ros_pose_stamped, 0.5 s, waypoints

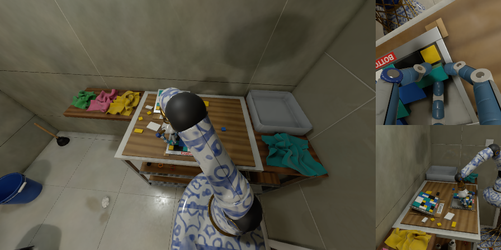R 374 294 50, -28 -4 -96, 79 56 -25, 23, tips 0 -20 146, 16 9 146, -18 10 146. Base. Head 6 53. Camera 14 159 703, 60 6 -80, 11 -99 0
pose: {position: {x: 0.3741, y: 0.2939, z: 0.0495}, orientation: {x: -0.461, y: -0.876, z: 0.084, w: 0.116}}
gripper: {position: 0.0231}
thumb: {thumb_x: 0.0000, thumb_y: -0.0197, thumb_z: 0.1460}
index: {index_x: 0.0157, index_y: 0.0091, index_z: 0.1461}
middle: {middle_x: -0.0180, middle_y: 0.0103, middle_z: 0.1459}
base: {forward: 0.0000, left: 0.0000, turn_left: 0.000}
head: {pan: 0.105, tilt: 0.922}

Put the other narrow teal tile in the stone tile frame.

pose: {position: {x: 0.3739, y: 0.2950, z: 0.0440}, orientation: {x: -0.460, y: -0.876, z: 0.085, w: 0.116}}
gripper: {position: 0.0092}
thumb: {thumb_x: 0.0000, thumb_y: -0.0149, thumb_z: 0.1449}
index: {index_x: 0.0129, index_y: 0.0078, index_z: 0.1446}
middle: {middle_x: -0.0118, middle_y: 0.0049, middle_z: 0.1428}
base: {forward: 0.0002, left: 0.0001, turn_left: 0.000}
